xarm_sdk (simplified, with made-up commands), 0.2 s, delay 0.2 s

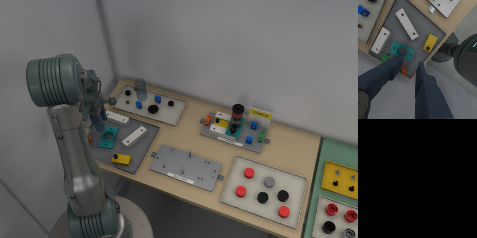R 337 281 181, 0 -2 -100, -86 -50 1, 34. Base. Camera -148 -421 1261, 50 35 -79, 55 -84 -2
arm.set_servo_cartesian([337.3, 280.6, 180.9, 179.5, -0.8, -59.7])
arm.set_gripper_position(319)
base.move(0.0, 0.0, 0.0)

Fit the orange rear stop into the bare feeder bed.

arm.set_servo_cartesian([326.9, 363.0, 102.4, 179.4, -0.1, -36.0])
base.move(0.2, 0.1, 0.0)
